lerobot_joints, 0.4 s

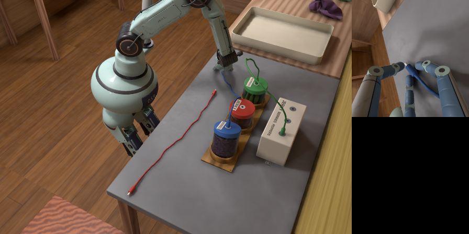R joints -24 37 117 68 45 26, 290 339 18, -31 63 -72, 32 -64 -70, 28, tips 0 -23 146, 20 9 146, -19 9 146. Torso joints 277. Base. Camera 775 -1044 1106, -34 61 -71, 88 48 0
{"j1.pos": -24.5, "j2.pos": 37.1, "j3.pos": 117.4, "j4.pos": 68.4, "j5.pos": 44.9, "j6.pos": 26.3, "grip.pos": 20, "thumb_x.pos": 0.0, "thumb_y.pos": -23.3, "thumb_z.pos": 146.3, "index_x.pos": 19.9, "index_y.pos": 8.8, "index_z.pos": 145.7, "middle_x.pos": -18.9, "middle_y.pos": 8.6, "middle_z.pos": 145.6, "t1.pos": 276.7, "forward.pos": 0.0, "left.pos": 0.0, "turn_left.pos": 0.0}

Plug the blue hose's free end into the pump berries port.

{"j1.pos": -24.6, "j2.pos": 37.4, "j3.pos": 117.4, "j4.pos": 68.7, "j5.pos": 44.8, "j6.pos": 26.2, "grip.pos": 9, "thumb_x.pos": 0.0, "thumb_y.pos": -15.3, "thumb_z.pos": 146.3, "index_x.pos": 12.4, "index_y.pos": 8.8, "index_z.pos": 147.1, "middle_x.pos": -10.9, "middle_y.pos": 8.1, "middle_z.pos": 147.3, "t1.pos": 276.6, "forward.pos": -0.1, "left.pos": -0.1, "turn_left.pos": 0.0}
